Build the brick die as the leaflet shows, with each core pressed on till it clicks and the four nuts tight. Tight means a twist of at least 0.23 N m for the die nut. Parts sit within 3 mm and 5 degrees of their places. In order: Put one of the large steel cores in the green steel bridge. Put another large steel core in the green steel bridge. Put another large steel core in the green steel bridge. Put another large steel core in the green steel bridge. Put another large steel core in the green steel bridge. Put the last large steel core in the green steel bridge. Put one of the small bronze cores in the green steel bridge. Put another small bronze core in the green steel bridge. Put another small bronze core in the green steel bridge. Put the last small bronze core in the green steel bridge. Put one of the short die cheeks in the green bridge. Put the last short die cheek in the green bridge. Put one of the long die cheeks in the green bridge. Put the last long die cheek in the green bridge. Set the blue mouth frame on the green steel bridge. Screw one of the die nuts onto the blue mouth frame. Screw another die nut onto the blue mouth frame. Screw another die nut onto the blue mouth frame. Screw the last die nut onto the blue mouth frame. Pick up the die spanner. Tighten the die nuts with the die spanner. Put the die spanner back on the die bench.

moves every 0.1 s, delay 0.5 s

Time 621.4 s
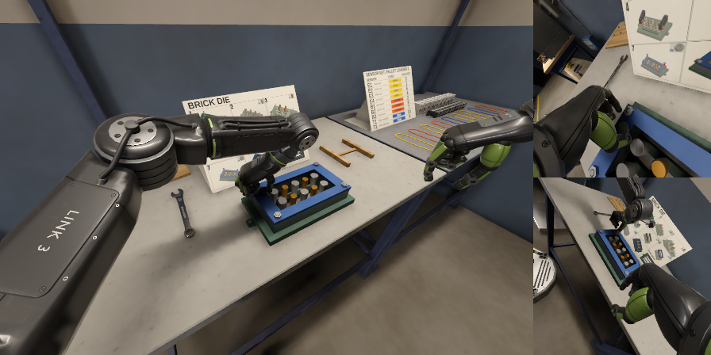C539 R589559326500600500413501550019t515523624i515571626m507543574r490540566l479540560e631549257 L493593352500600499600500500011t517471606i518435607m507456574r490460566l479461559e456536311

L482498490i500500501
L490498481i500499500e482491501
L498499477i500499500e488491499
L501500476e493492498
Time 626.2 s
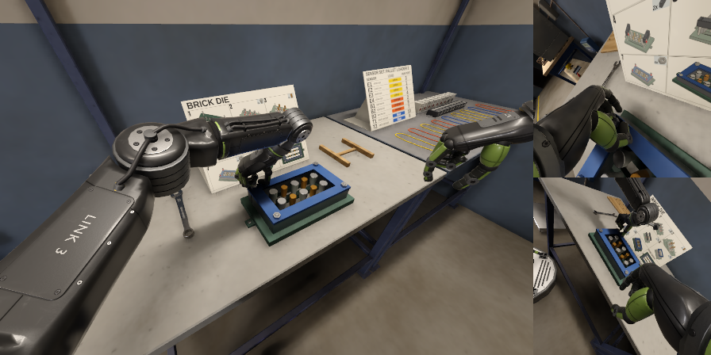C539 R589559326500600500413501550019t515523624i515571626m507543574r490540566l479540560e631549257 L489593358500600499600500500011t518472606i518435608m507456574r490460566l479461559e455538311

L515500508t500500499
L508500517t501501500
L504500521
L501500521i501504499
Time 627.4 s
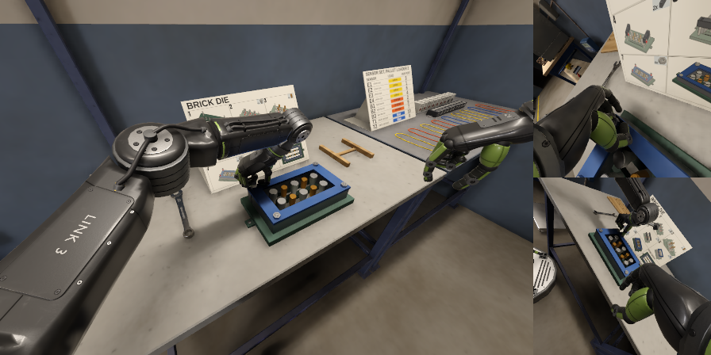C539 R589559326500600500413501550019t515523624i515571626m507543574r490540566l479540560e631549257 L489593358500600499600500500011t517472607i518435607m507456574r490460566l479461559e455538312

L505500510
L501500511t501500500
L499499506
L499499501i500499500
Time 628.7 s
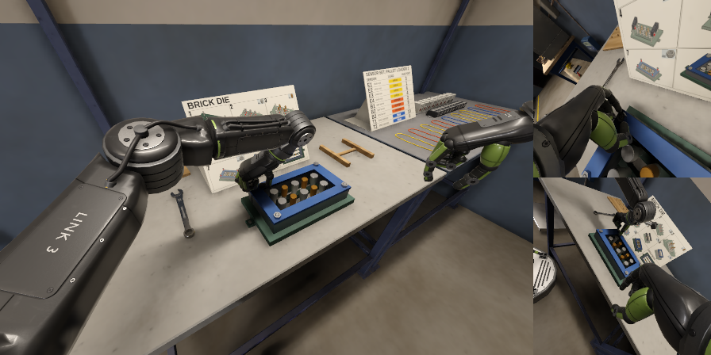C539 R589559326500600500413501550019t515523624i515571626m507543574r490540566l479540560e631549257 L491593355500600499600500499008t518469606i518436608m507456574r490460566l479461559e456536311

L498499499500556500500t501491496i502510495m500500497r500500497
L499499500500556499500t501490495i502511494m500500497r500500497l500500498
L499499500500556499500t501489494m500500497r500500497l500500498
L499499500500555500500t501487494i502513494m500500497r500500497l500500498
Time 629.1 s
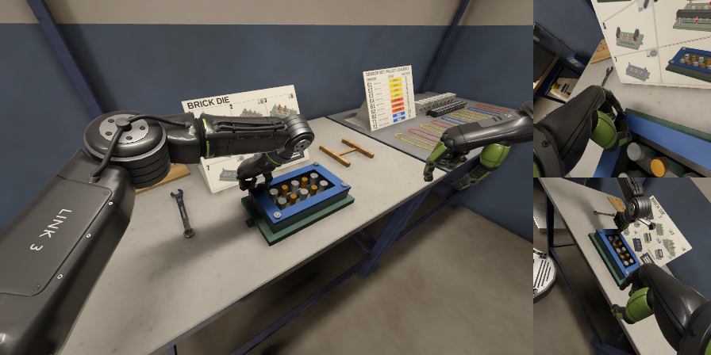C539 R589559326500600500413500550019t515523624i515571626m507543574r490540566l479540560e631549257 L491593356500600499591500458005t518467606i518439607m507456574r490460566l478461559e445529310

L500499500500553500500m500500497r500500497l500499498e461512489
L500499500500548500500
L500499499500542499500i501513493m500500497r499499498l500499498
L500499499500540499500
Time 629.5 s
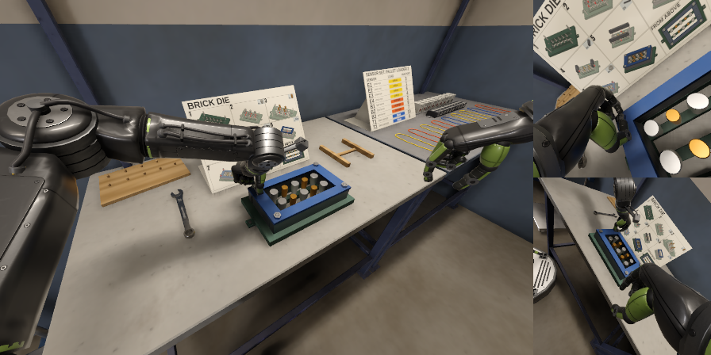C539 R589559326500600500413500550019t515523624i515571626m507543574r490540566l479540560e631549257 L491594356500600499528499404004t518467606i519439607m507456570r491460562l479460556e423529307

L500499500500539500500
L500499500500538500500t501486493m500499498r500499499l500499498e498528505
L500499500500539500500e505540509
L500499500500542500500e515549513
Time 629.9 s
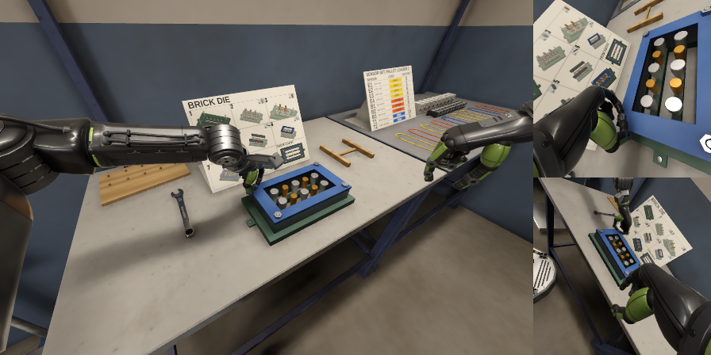C539 R590559326500600500413501550019t515523624i515571626m507543574r490540566l479540560e631549257 L491593356499600499453499412004t518467606i520440608m507456566r491460559l479459553e409535303

L500499501500546499500r500499499e528543514
L500498500500537499500
L500498500501518500500
L500498500501505500500
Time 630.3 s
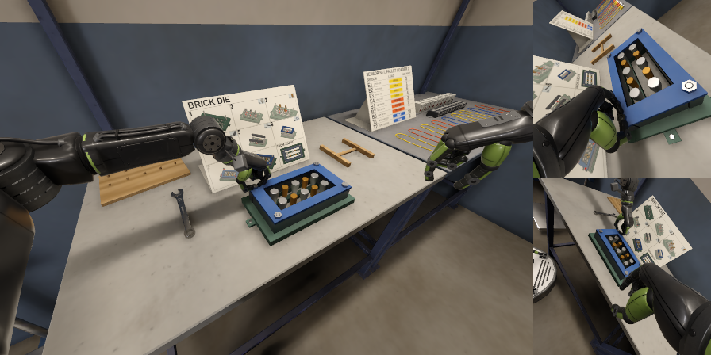C539 R590559326500600500413500550019t515523624i515571626m507543574r490540566l479540560e631549257 L492593356500600499412499452005t518467607i519440608m507456563r490459557l478458551e408547304

hold
hold
L499499499500500500500
hold
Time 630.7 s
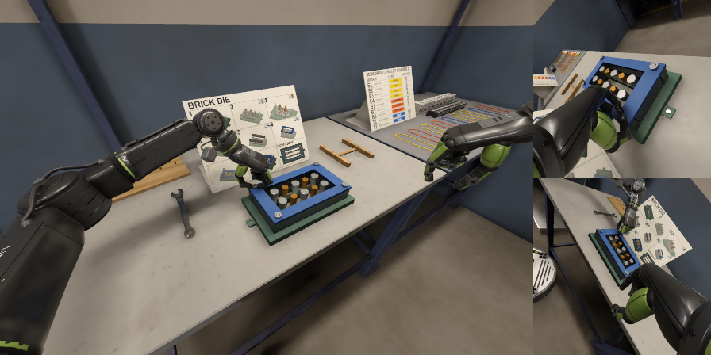C539 R590559326500600500413501550019t515523624i515571626m507543574r490540566l479540560e631549257 L492593356501600499400501506005t519468607i519440608m507455563r490458556l478458550e417559309

hold
hold
Lt500491496i500508496r500499500
L500498500t500498499i500502499r500499500
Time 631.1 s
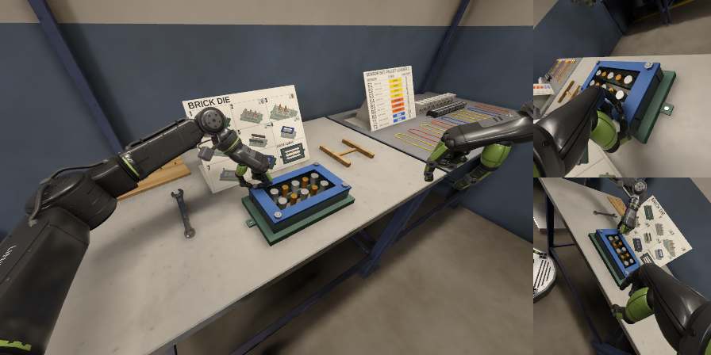C539 R590559326500600500413501550019t515523624i515571626m507543574r490540566l479540560e631549257 L492593356502600500400502508005t519467607i519440608m507455563r490458556l478458550e417559309

L500498501500499502500t500502500i500498500r500501500
Lt500504501i500496500r500501500
Lt499506500i500493500m500500502r500501501l500501501
Lt498505500i499494500m500501506r500501504l501503503
Lt499502499i499497499l500501504
Lt499499499m500500506r500501506l500501503
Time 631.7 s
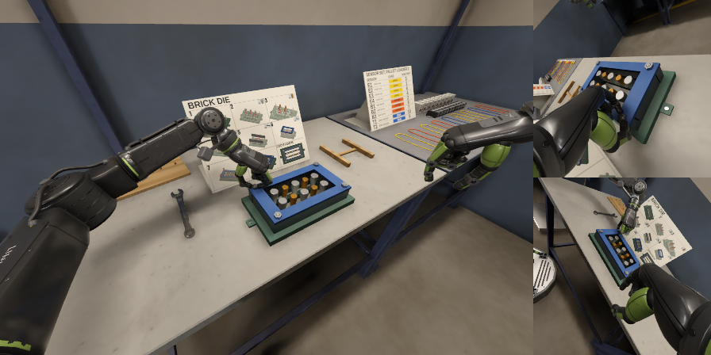C539 R590559326500600500413501550019t515523624i515571626m507543574r490540566l479540560e631549257 L492593357501600500400501508006t519468607i519440608m507455563r490457556l478458550e417559309

L498498499m500500506l500501505
L499494499r500500504l501501504
L499489499r500500502l501500504
L499482498r500500502
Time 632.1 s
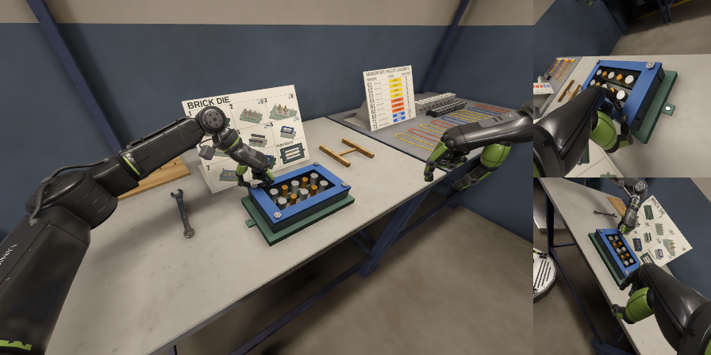C539 R590559326500600500413501550019t515523624i515571626m507543574r490540566l479540560e631549257 L492592357500600500400500508015t517474607i518433608m507456568r490459559l478460553e417558309

L495473497500498500500
L486460494500494500500
L472457489500490500500e474478488
L456466483500489500500
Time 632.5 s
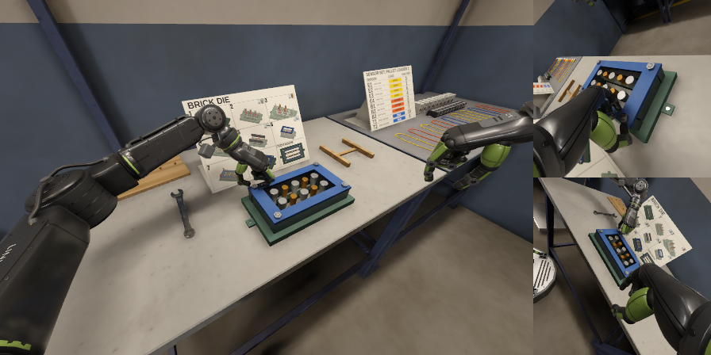C539 R590559326500600500413501550019t515523624i515571626m507543574r490540566l479540560e631549257 L492590357500600500400500508013t517473606i518433607m507456574r490460564l479461558e417557309

L446478479500488500500
L442485477499488499500
L442487477499488500500
L441489477500488500500e458498459
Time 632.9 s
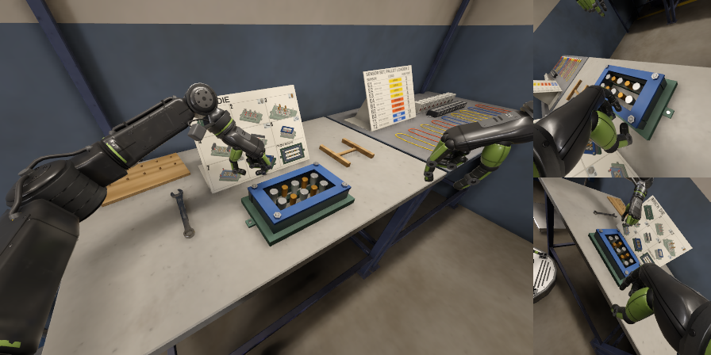C539 R589560326500600500413500550019t515523624i515571626m507543574r490540566l479540560e631549256 L485576354500600500400500499013t517473606i518433607m507456574r490460566l479461559e411550306

L441489477500488500500
L441489476499489500500
L441488477499489501500
L441489477499488501500
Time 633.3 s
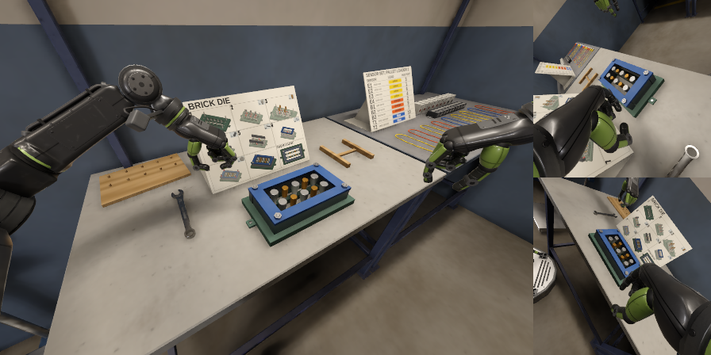C539 R590560326500600500413500550019t515523624i515571626m507543574r490540566l479540560e632549256 L462569345500600500402500481013t517473606i518433607m507456574r490460566l479461559e391550292

L445490478500489500500
L452491481500491500500e486500466
L461492485499493501500e491498474
L473494489
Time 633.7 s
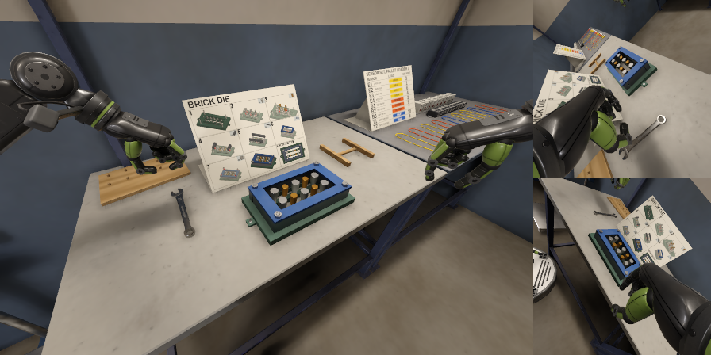C539 R590558326500600500413500550019t515523624i515571626m507543574r490540566l479540560e631549257 L436563335500600500407500463013t517473606i518433607m507456574r490460566l479461559e376549273

L485497494
L493498497500500500500
hold
hold
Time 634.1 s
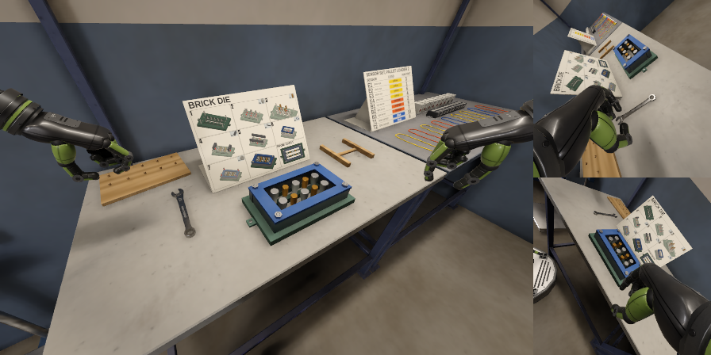C538 R590559326500600500413501550019t515523624i515571626m507543574r490540566l479540560e632549257 L415560327500600500413500450013t517473606i518433607m507456574r490460566l479461559e370550258

L501499500
hold
hold
L500499500
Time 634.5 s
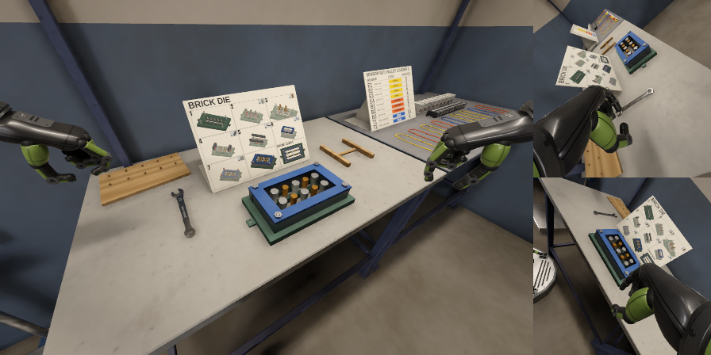C539 R590559326500600500413501550019t515523624i515571626m507543574r490540566l479540560e632549257 L410559325500600500414500450013t517473606i518433607m507456574r490460566l479461559e369550255

L501499501
hold
hold
hold
B500501502
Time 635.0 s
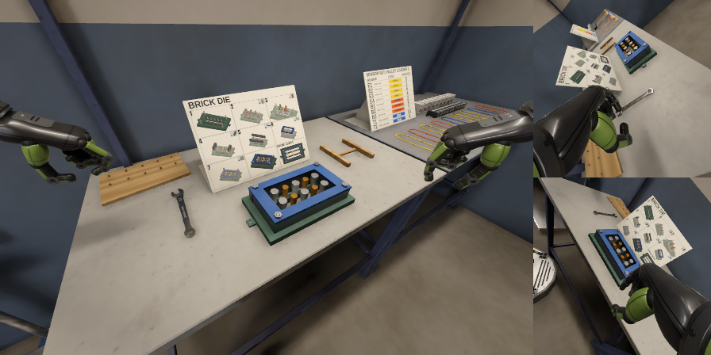C539 R590559326500600500413501550019t515523624i515571626m507543574r490540566l479540560e632549257 L410559325500600500414500450013t517473606i518433607m507456574r490460566l479461559e369550256

B499503511
L499500499 B498508525
B496512539
B495516551
B494519561
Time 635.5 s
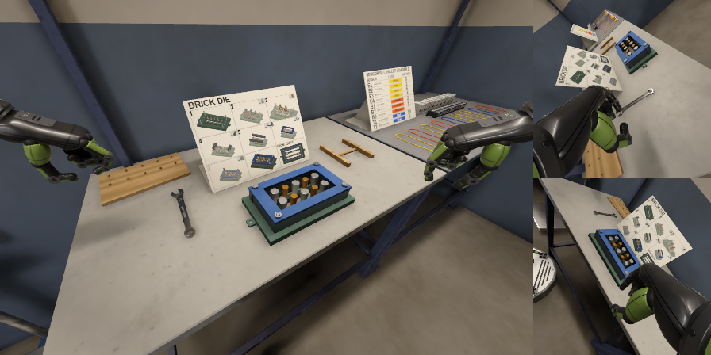C539 R590559326500600500413501550019t515523624i515571626m507543574r490540566l479540560e631549257 L411559326500600500414500450013t517473606i518433607m507456574r490460566l479461559e369550256

B493521567
B493522570
B493522571
B493521570
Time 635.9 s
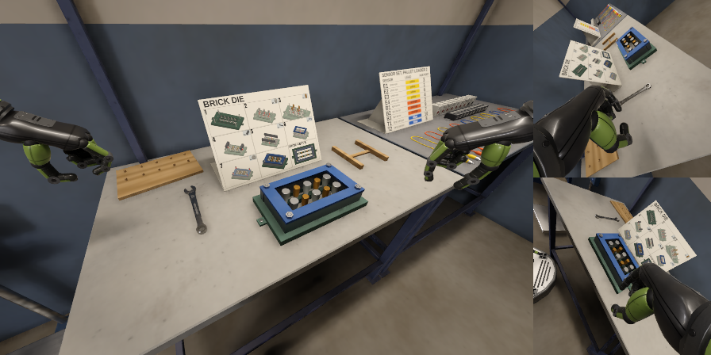C539 R590559326500600500413500550019t515523624i515571626m507543574r490540566l479540560e629549260 L410559325499600500414499450013t517473606i518433607m507456574r490460566l479461559e367550252

B494520565
B495517556
B495514544
B497509530
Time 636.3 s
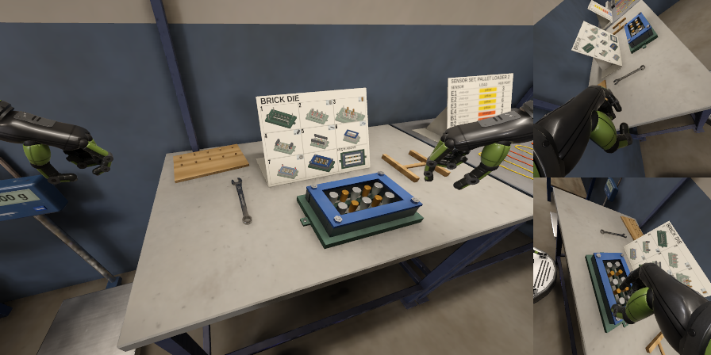C539 R590559326500600500413501550019t515523624i515571626m507543574r490540566l479540560e630549260 L410559325500600500414500450013t517473606i518433607m507456574r490460566l479461559e367550252

B499505516
L503498500
hold
hold
